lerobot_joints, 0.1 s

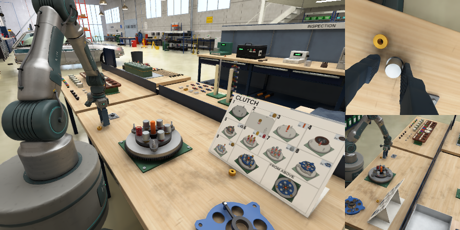R joints -72 31 120 -1 28 54, 173 437 22, 0 0 -100, -32 95 0, 45. Torso joints 129. Base. Camera 269 -588 494, 28 86 -42, 95 -31 -1
{"j1.pos": -72.0, "j2.pos": 31.3, "j3.pos": 120.4, "j4.pos": -0.5, "j5.pos": 28.3, "j6.pos": 53.8, "grip.pos": 50, "t1.pos": 129.5, "forward.pos": 0.0, "left.pos": 0.0, "turn_left.pos": 0.0}

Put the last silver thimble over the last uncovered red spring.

{"j1.pos": -72.0, "j2.pos": 31.3, "j3.pos": 120.3, "j4.pos": -0.4, "j5.pos": 28.3, "j6.pos": 53.7, "grip.pos": 6, "t1.pos": 129.5, "forward.pos": -0.1, "left.pos": 0.2, "turn_left.pos": 0.0}
